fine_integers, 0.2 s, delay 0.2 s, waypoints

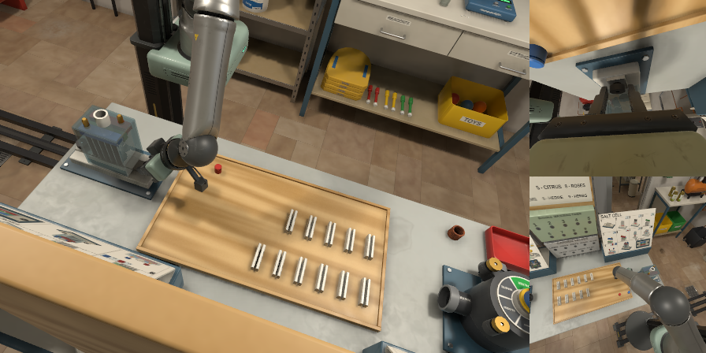R 84 -462 55, -67 13 -73, -19 -98 0, 36. Base. Camera 421 -898 757, -6 59 -81, 95 28 13
8359,-46183,5526,-28487,2750,11232,3601,0,0,0

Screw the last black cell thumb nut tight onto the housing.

8418,-46173,5519,-30154,-8701,11856,3600,-22,4,0
